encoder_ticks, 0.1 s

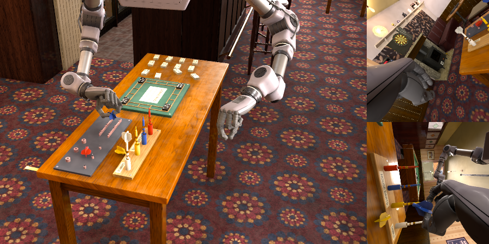R joints -42 14 89 -69 67 -1, 182 -133 141, 69 48 -54, -29 87 41, 1, tips 15 33 108, 21 53 109, 5 44 63, -12 43 56, -28 39 51. L joints -34 46 104 -77 25 84, 350 301 213, 43 -6 -90, -55 78 -31, 12, tips 15 -33 124, 22 -61 125, 5 -60 125, -11 -40 66, -27 -38 59. Torso joints 657. Base. Camera 1472 305 940, -85 -11 -52, -15 99 2
1573,2202,3061,1262,2805,2040,1,15,33,108,21,53,109,5,44,63,-12,43,56,-28,39,51,1664,2567,3234,1177,2335,2999,12,15,-33,124,22,-61,125,5,-60,125,-11,-40,66,-27,-38,59,657,0,0,2048

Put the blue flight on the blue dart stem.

1559,2131,3072,1222,2865,1887,0,17,39,106,21,48,106,5,44,63,-12,42,56,-27,40,51,1664,2567,3234,1178,2335,2998,12,15,-33,124,21,-60,125,5,-61,125,-11,-40,66,-27,-38,59,657,0,0,2048
